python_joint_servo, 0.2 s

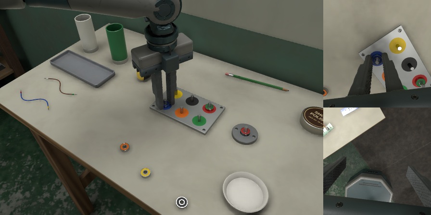R joints 97 7 -82 62 -88 101 -124, 710 3 1017, 0 0 -100, 0 -100 0, 128. L joints 102 72 -119 75 98 -73 106, 555 668 822, 0 0 -100, 97 26 0, 21. Torso joints 644. Camera 453 177 1293, 13 70 -70, 97 -23 -5
right.servo_j([1.687, 0.114, -1.428, 1.087, -1.542, 1.761, -2.156])
right.gripper.move(0.128)
left.servo_j([1.775, 1.263, -2.082, 1.318, 1.712, -1.280, 1.853])
left.gripper.move(0.021)
torso.move(0.644)

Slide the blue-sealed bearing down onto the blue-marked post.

right.servo_j([1.687, 0.113, -1.429, 1.085, -1.542, 1.761, -2.158])
left.servo_j([1.772, 1.260, -2.083, 1.314, 1.715, -1.278, 1.852])
left.gripper.move(0.036)
